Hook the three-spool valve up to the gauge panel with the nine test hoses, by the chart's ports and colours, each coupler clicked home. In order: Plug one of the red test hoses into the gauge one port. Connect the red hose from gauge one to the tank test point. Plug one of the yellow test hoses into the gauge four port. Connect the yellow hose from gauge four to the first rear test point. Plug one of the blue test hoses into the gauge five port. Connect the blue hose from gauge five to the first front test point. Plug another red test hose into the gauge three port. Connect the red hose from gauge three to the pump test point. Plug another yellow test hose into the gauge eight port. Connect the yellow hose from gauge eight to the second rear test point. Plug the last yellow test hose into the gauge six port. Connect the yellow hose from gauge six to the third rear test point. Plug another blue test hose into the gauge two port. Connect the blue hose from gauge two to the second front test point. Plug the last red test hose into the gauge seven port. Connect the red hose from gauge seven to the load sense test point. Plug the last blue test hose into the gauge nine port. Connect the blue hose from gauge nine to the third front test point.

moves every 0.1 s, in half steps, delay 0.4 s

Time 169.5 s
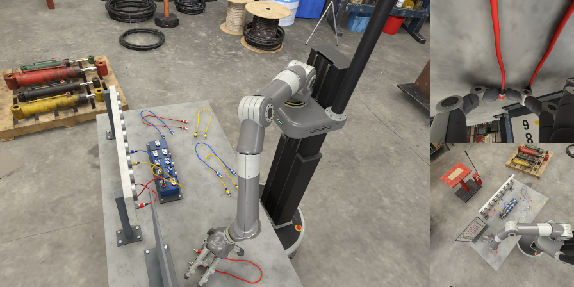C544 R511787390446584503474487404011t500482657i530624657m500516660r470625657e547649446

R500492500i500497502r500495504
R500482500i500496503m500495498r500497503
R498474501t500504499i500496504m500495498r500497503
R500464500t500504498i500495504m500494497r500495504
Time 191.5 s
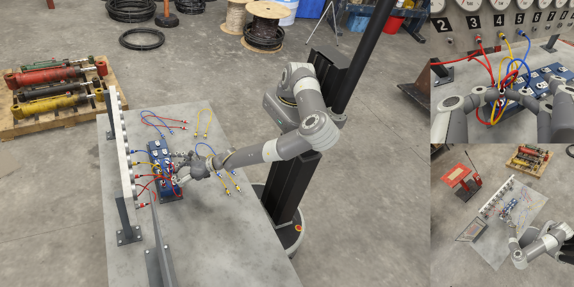C544 R475757466414550509512502599008t500483658i530592677m500514661r470592677e597651429

hold
R499504503501498493500
R499508503504496485500
R499510503505494482500t500512492m500482489r500501500
R499510503505494482500t500511493m500484490e438442518
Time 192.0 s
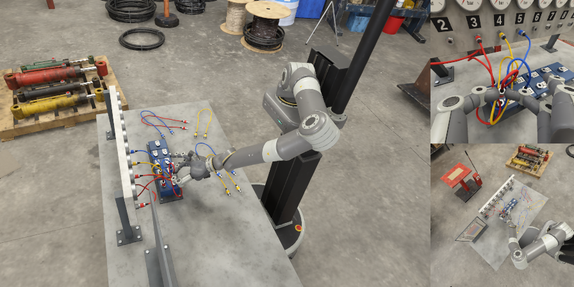C544 R475757465414550509512502599008t500483658i530592677m500514661r470592677e597651429

R499512503503496488500t500510493m500485491e444456518
R498514501t500512492m500482489e467484510
R500514500501500497500t500510493m500485491r500499500e480496504
R502510499e484498503
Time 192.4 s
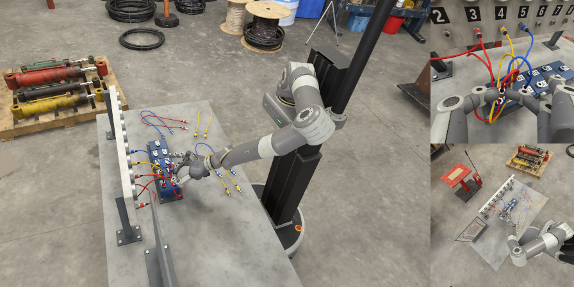C544 R475759466419557509509498600008t500483658i530594677m500514661r470594677e590645430

R502506499t500510494m500483490
R501502497
R502500495
R502500495
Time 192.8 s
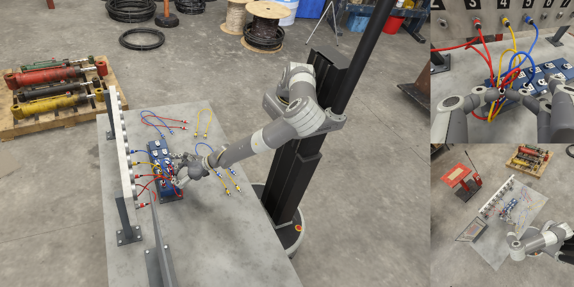C544 R475762466422562508507496600008t500483658i530594677m500514661r470594677e582640433

R501500493
R502500490
R504500489
R503500492
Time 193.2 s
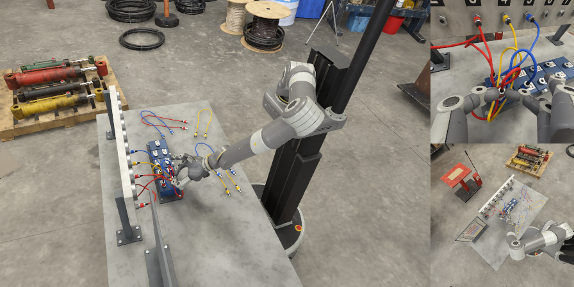C544 R476763466422562509507495600008t500483658i530594677m500514661r470594677e581640433

R500498500
R497498508
R496500511
R496500511
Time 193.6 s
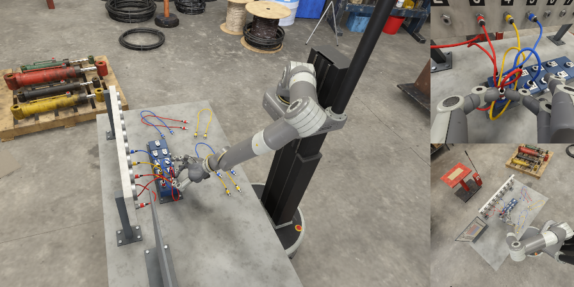C544 R476763464422562509507495600008t500483658i530594677m500514661r470594677e583640432

hold
R501502502
R500506500
R500506500
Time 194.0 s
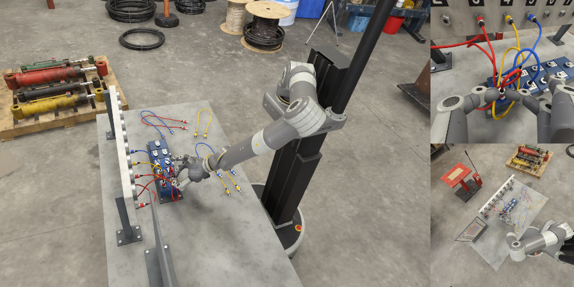C544 R476763464422562509507495600008t500483658i530594677m500514661r470594677e582640432

R500506500
R500506500
R500506500
Rt500512493i500501499m500481488r500501500
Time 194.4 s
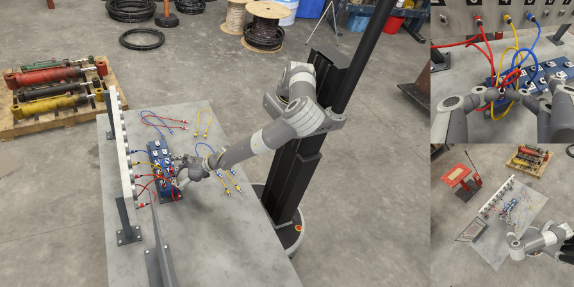C544 R476763465422562509507496600008t500483658i530594677m500514661r470594677e581640433

Rt500514492m500478486
Rt500516491m500475484
Rt500517489m500473481
Rt500519488m500470479
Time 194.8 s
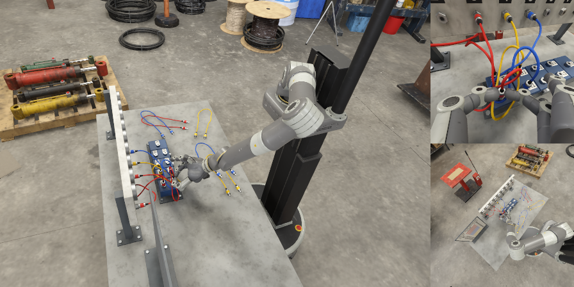C544 R476764465422562508507496600008t500483658i530594677m500514661r470594677e581641432

Rt500520487m500469477
R501506502
R501510502
R501512502
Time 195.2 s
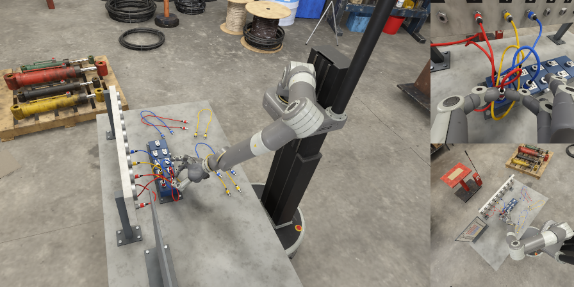C544 R476764465422562508507496600007t500483659i530595676m500514661r470595677e581641432

R501512502
R501510502
hold
hold
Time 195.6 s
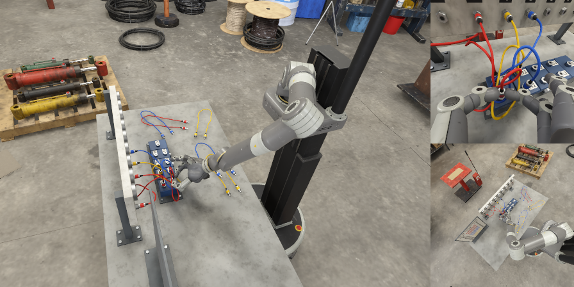C544 R476764465422562508507496600007t500483659i530595676m500514661r470595677e581642432

R501506502t500519487i500501500m500470479r500501499
R501502502t500513492i500511494m500480487r500512494
R499500503t500503497i500520489m500495496r500517491
R499498503498500501500t500498499i500527482m500503499r500521487
R495498504497502508500i500519487m500504499r500516489
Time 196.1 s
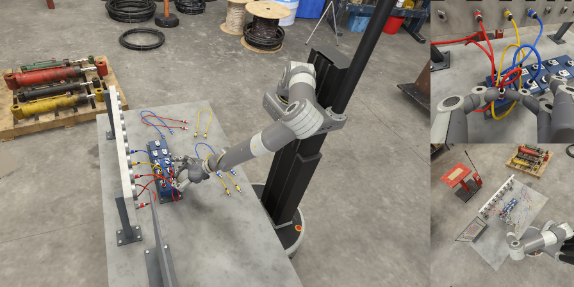C544 R476765465422562508507496600008t500483659i530595676m500514661r470595677e581642432

R493496503498504516500t500498499i500512491m500504499r500513490
R492496501497504519500t500498500r500510492
R492496501497504519500t500499500m500501500
R493498503498502512500
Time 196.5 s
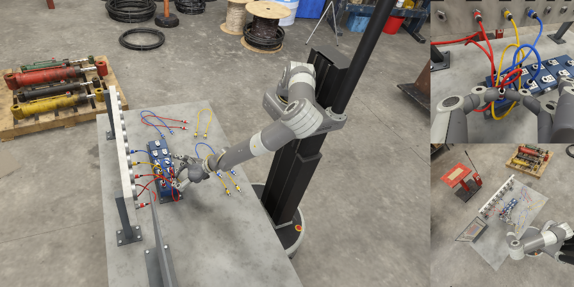C544 R475765465421561508508497600009t500482658i530617663m500514660r470613667e581642432

Rm500499500
R500500500499500503500i500502498
Rt500504500m500496500
Rt500505500m500495500
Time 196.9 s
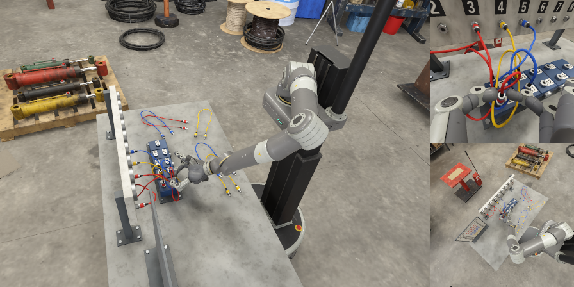C544 R474764466415551509511499599014t500481658i530623658m500518660r470624657e587651430

Ri500502498
Rt500504500m500495500
Rt500499500m500495500
Rt500504498i500500499m500492496r500498501
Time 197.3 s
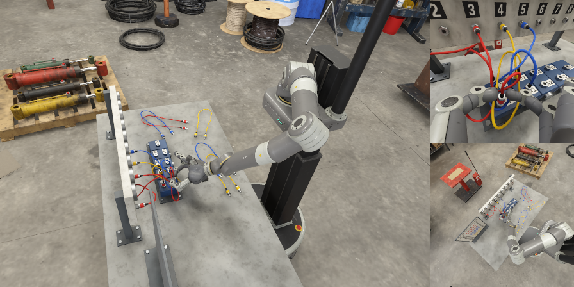C544 R473764466414550509511500599011t500482658i530623659m500516660r470625657e589653429

Rt500510494i500497502m500484490r500495505
Rt500515491i500494505m500479485r500492507
Rt500515491i500493505m500478485r500492506
R501506502t500515491i500495504r500492506
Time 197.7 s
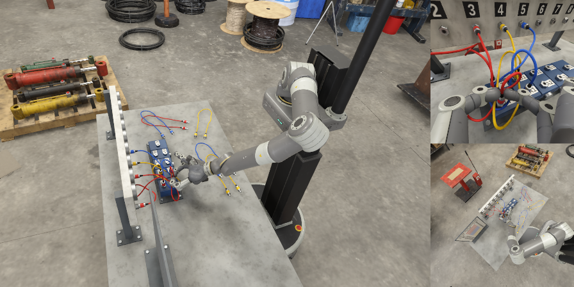C544 R474764466414550509511500599004t500484658i530622659m500512661r470625657e589653429

R501510502t500516490i500496503m500475483r500492506
R503514501t500518489m500473481r500492505
R503518501i500499500m500472480r500492505
R503522501t500518489r500492505
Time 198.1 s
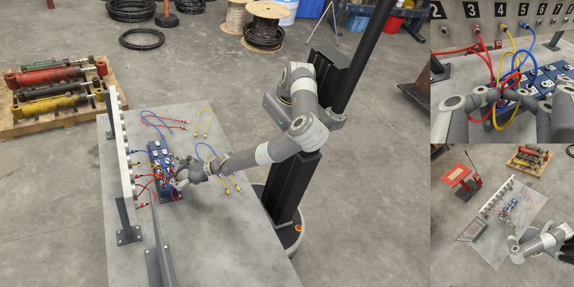C544 R473764466414550509511500599002t500486657i530611668m500511660r470616664e589653429

R503524501i500499500r500492505
R500520500i500495503r500493504
R501518502i500493504r500496502
R501520502
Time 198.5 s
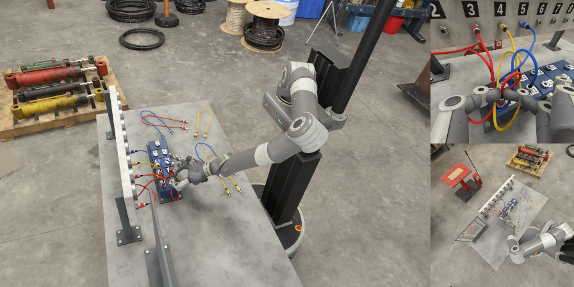C544 R473765466413549509511501599001t500486657i530608670m500510659r470607670e588654429

Ri500496502r500498501
Ri500497501
hold
R503518501i500497501r500498500
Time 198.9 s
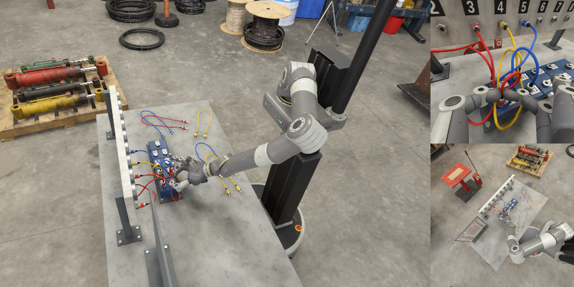C544 R473766466413549509511501599001t500486656i530603673m500510659r470599675e588655429

R503512501i500496502
R503506501
R503500503i500497501r500498501
R503496503
R503494501
hold
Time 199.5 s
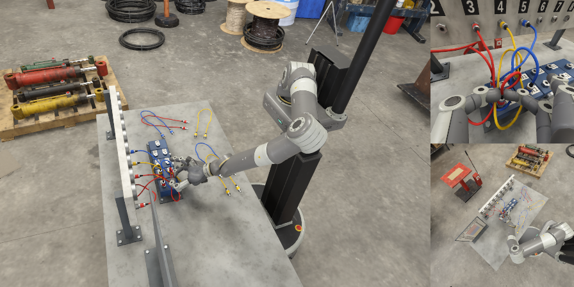C544 R473766465414550509511501599001t500486657i530598675m500510659r470596675e588655429

hold
Rt500516490i500503499m500475482r500503499
Rt500507495i500514493m500487491r500514492
Rt500496500i500519489m500503499r500521488
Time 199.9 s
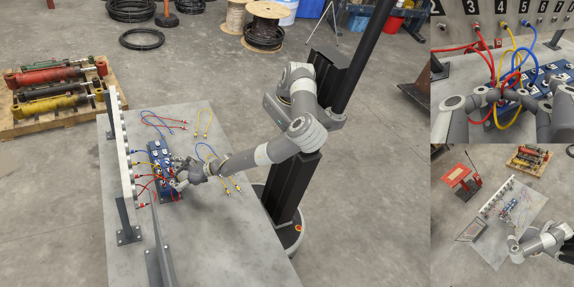C544 R473765466414550509511500599001t500486657i530594676m500510659r470595676e588654429

Rt500492501i500521487m500509501r500521487
Rt500492501i500518487m500510501r500518487
Rt500493501i500512491r500511491
Rt500497500i500507494m500503500r500507494
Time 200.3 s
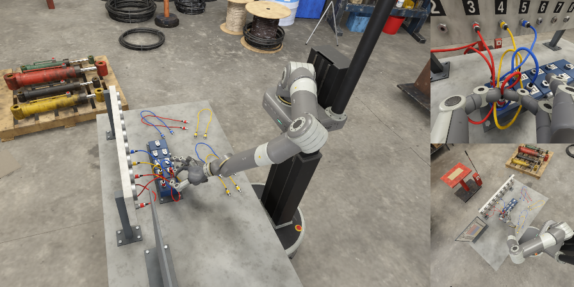C544 R473765466414550509511500599001t500486657i530598675m500511659r470598675e588655429

Rt500499500
R509490500m500499500
R525470498i500501499
R533456495494500496500t500501500e521442504
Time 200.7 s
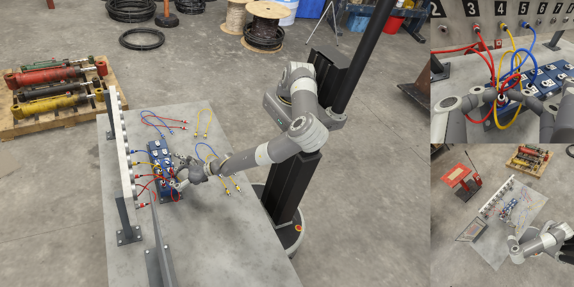C544 R473765466414550509511500599017t500479658i530621660m500519660r470621660e588654429

R526454495482500488500e481408517
R514456498474500481500e439382535
R508460499472498480500e414370553
R508470499478498484500e402384566
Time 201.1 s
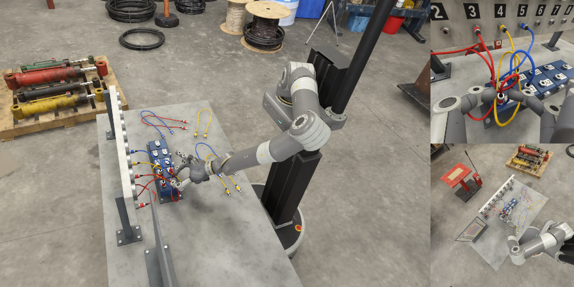C544 R476762465414550509511500599019t500478658i530624657m500520660r470625657e591651429

R506478498486500489500e404404575
R501484497489500490500e404418581
R499484498490500491500e405428592
R499482498490500491500e410436598
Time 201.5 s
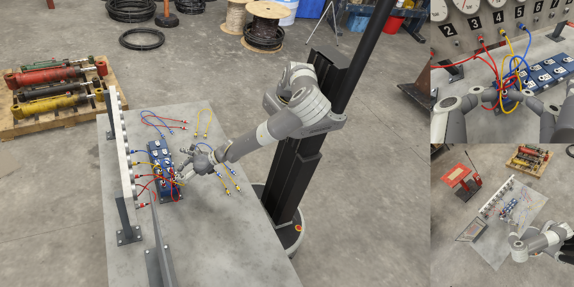C544 R480752464420560500511515598017t500479658i530625657m500519660r470625657e581627436

R501484497490500491500e416446602
R498482496490498491500e422454606
R499484498490498491500e431462606
R499482498490500491500e439470605
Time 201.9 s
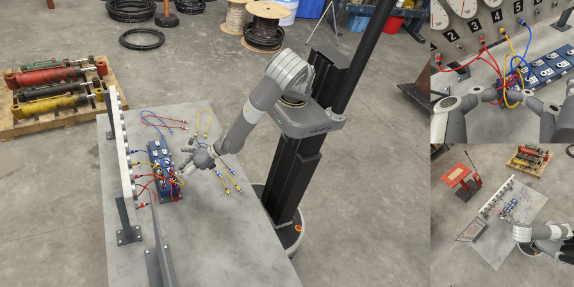C544 R482749464425566494513523596017t500479658i530625657m500519660r470625657e561609453

R500476509491500495500e450472605
R500470526e459474607
R505468541e470474607
R508464573499510498500e494466587
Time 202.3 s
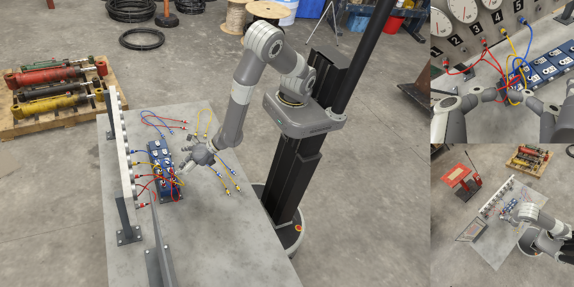C544 R482745463429569490515529594017t500479658i530625657m500519660r470625657e545599475

R513464599497524497500
R514474592488538497500
R508484573480550498500
R504492555477556501500
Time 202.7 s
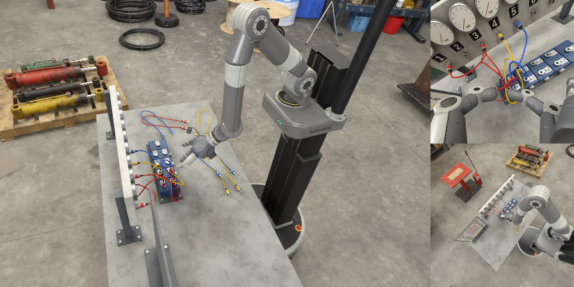C544 R483739468430570488516532593017t500479658i530625657m500519660r470625657e537593497

R504494544477556503500
R507496536476554504500
R507496532474554505500
R505498533475554507500
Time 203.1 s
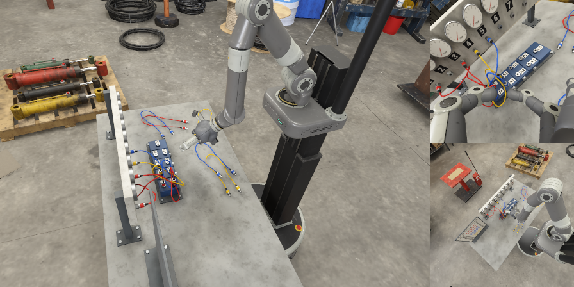C544 R485732487430571500541539582017t500479658i530625657m500519660r470625657e540587508

R505498531475554509500e488508512
R506498528476556510500e486510513
R504498529475556513500
R503498527475556513500
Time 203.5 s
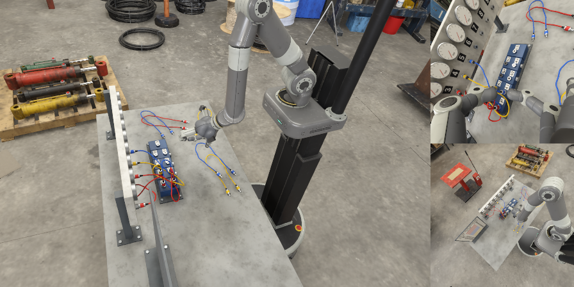C544 R487731496431571516568554550017t500479658i530625657m500519660r470625657e540587510

R504500529475556513500
R503500527476556515500
R501500528477558517500
R501500528475560517500e485512520
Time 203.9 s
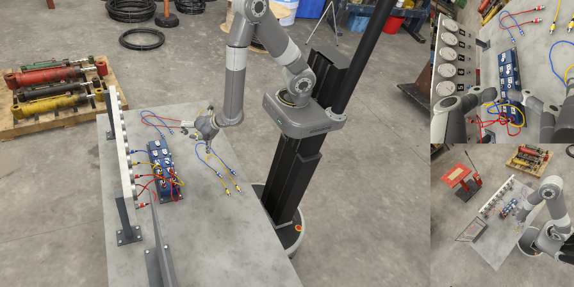C544 R488731503435570530575566507017t500479658i530625657m500519660r470625657e538588512

R503502527476560519500e483512525
R502502530476560521500
R502502530476562521500
R501502528478564520500
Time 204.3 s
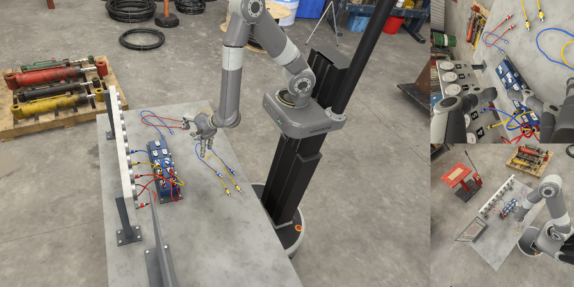C544 R489731510444570544559571463017t500479658i530625657m500519660r470625657e535590515

R502502530479564522500e487512530
R502504530480564524500e487512536
R502504530480566524500
R502504530480568524500
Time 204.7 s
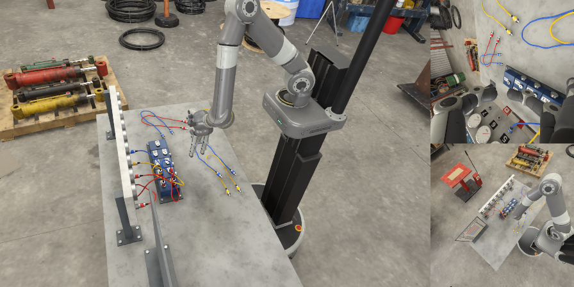C544 R490731516455571554522567429017t500479658i530625657m500519660r470625657e532593520

R501504528482564523500
R501504517489540514500
hold
R500500500
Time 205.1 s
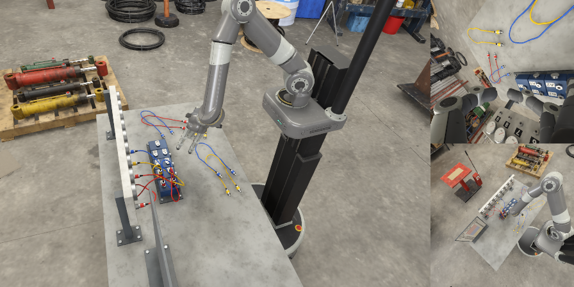C544 R491732523471574561471554421017t500479658i530625657m500519660r470625657e529595527

hold
R499500503499504503500
R501502513494530511500e494508522
R501504523486558519500
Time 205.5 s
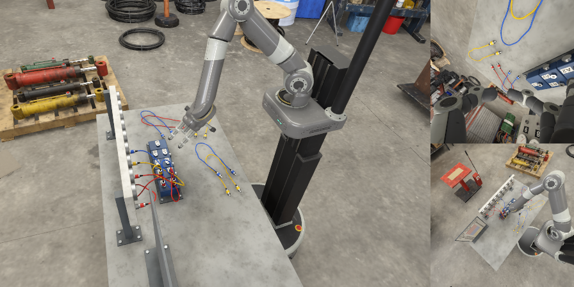C544 R491733527482577561442542430017t500479658i530625657m500519660r470625657e529596532

R500508530484572524500
R501508532486576523500
R502510530486576523500e498514551
R500510530488576523500e500514555
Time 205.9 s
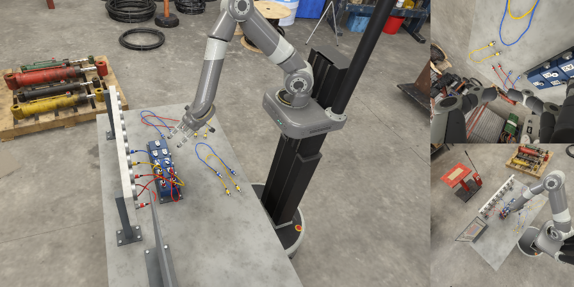C544 R491733527485577561434539435017t500479658i530625657m500519660r470625657e528597533

R500510530490576522500e503514553
R502512530491576519500e505514552
R502512530491578519500e508514553
R502512530493578518500e511514554
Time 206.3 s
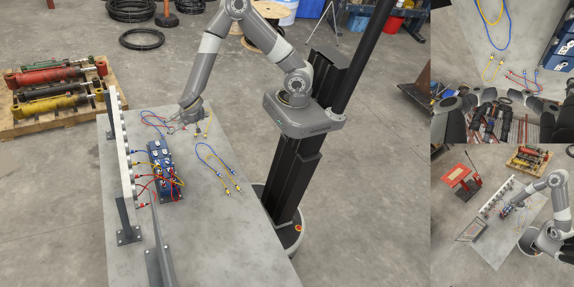C544 R492735534504583556404518480017t500479658i530625657m500519660r470625657e528600543

R502516530493578514500e512518554
R502516530493580514500e515518555
R502516530494580511500e518516556
R504518529495580509500e518518556
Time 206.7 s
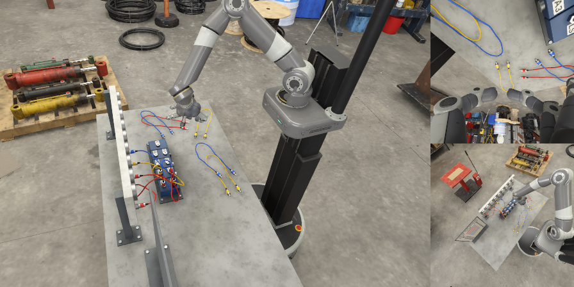C544 R492737540520588542408503538017t500479658i530625657m500519660r470625657e529603555

R503520527497580508500e519520555
R503518527496582506500e524518555
R505518526494580502500e526520554
R503520527496580500500e528520553
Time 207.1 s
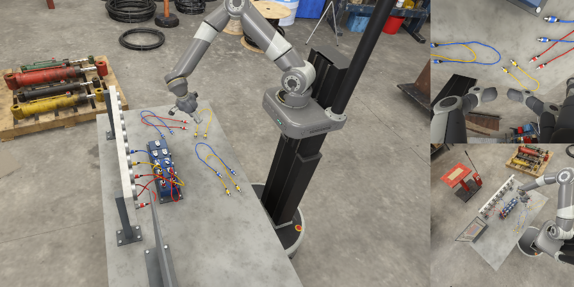C544 R493741546531592522447497584017t500479658i530625657m500519660r470625657e532607566

R503522527496580500500e529522553
R502522525495582498500e531522552
R506524524495580493500e532524549
R507524525493580490500e534526548
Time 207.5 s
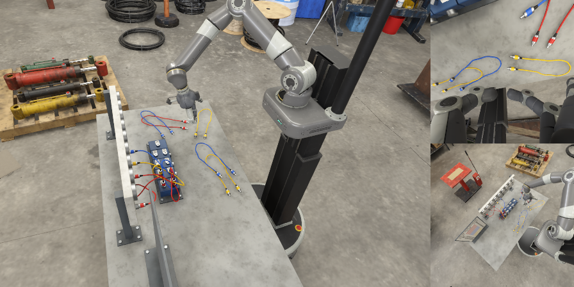C544 R494745552534594499507498600017t500479658i530625657m500519660r470625657e536611578

R505528526491580489500e537528549
R506532528491580489500e537532549
R507540532489580485500e536538548
R508546534488576483500e536546548
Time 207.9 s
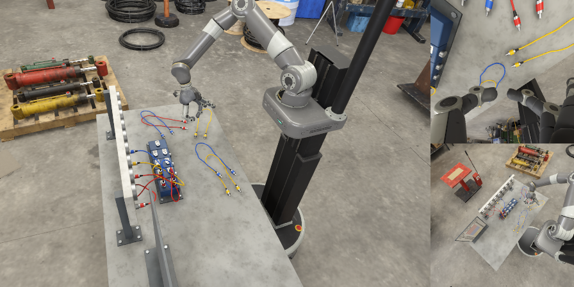C544 R495750557529593476564500577017t500479658i530625657m500519660r470625657e543616589

R507558532491560484500e527556543
R507564527493542490500
R503552516496522495500
R502532506
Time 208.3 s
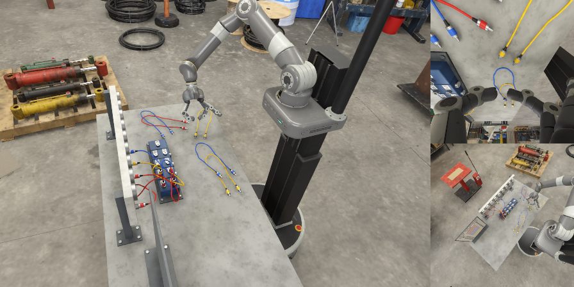C544 R496757562517588455597494525017t500479658i530625657m500519660r470625657e550623599

R500516500
R500508500
hold
hold
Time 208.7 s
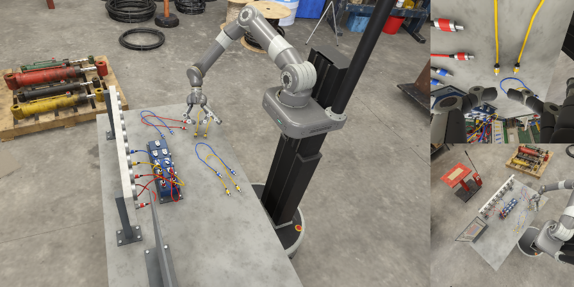C544 R497770568508584446599486492017t500479658i530625657m500519660r470625657e554635606

hold
R499522498
R499546498
R497556499500498500500
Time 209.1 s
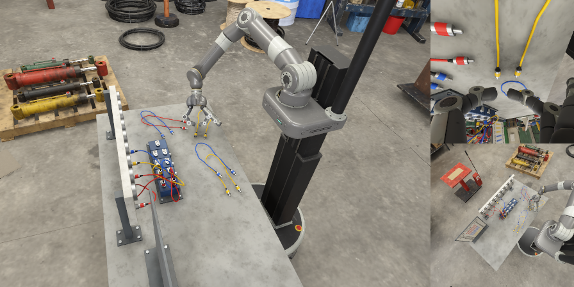C544 R497772568508584446599486492017t500479658i530625657m500519660r470625657e553637606

R498554501e488550503
R500546500e495542504
R500532500
R500516500
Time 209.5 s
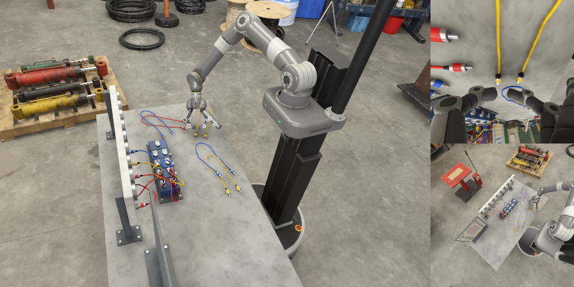C544 R497779568508584446599486493017t500479658i530625657m500519660r470625657e551640607

hold
hold
Rt500503502m500495500
hold
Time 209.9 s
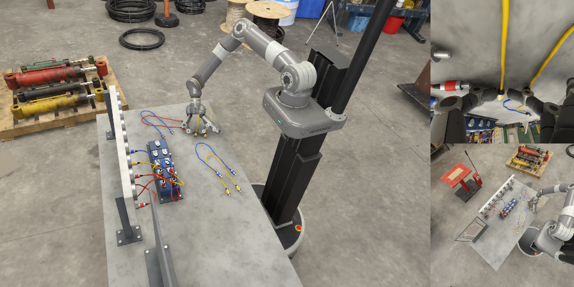C544 R496787568508584446599486493016t500480657i530625657m500519660r470625657e549649607

Rt500503501m500495500
Rt500503501m500495500
Rt500498501m500499500
Rt500505497i500497503m500489493r500497503
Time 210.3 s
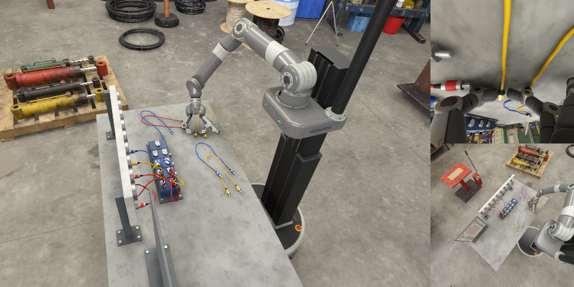C544 R496787568508584446599487493013t500481657i530625657m500517660r470625657e549649607

Rt500511493i500493506m500479486r500493506
Rt500517489i500493506m500472479r500493506
R504500500i500492506m500472480r500492506
R504492500t500518490i500492506m500471480r500492506
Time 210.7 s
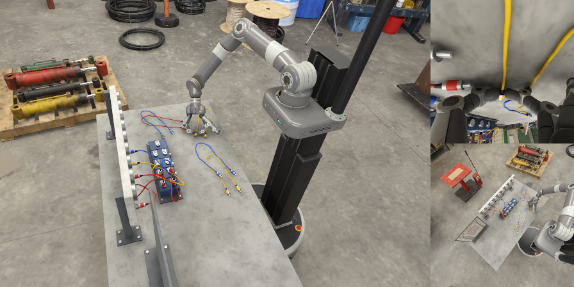C544 R496787568507584446599487493009t500482657i530625657m500514661r470625657e549649607

R502484499t500518489i500492506r500492506
R500474500t500516490i500492505m500475484r500492505
R500464500t500513492i500492505m500481489r500492505
R500448500t500510494i500492505m500486493r500492505
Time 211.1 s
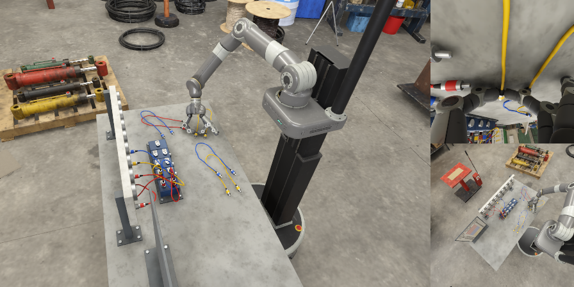C544 R496787568508584446599487493008t500482657i530617664m500514660r470616664e549649607

R500440500i500492505m500487493r500492505e514452498
R501440497i500492505r500492505e517456499
R501452497
R500468500r500498501
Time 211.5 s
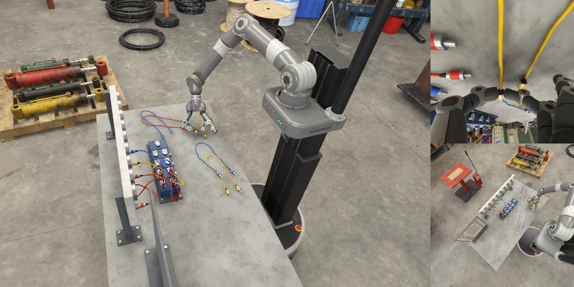C544 R496780568508584446599486493008t500482658i530607670m500513660r470607670e550644607

R500482500i500499500
R500492500r500501499
Rr500500499
Ri500498501r500499500
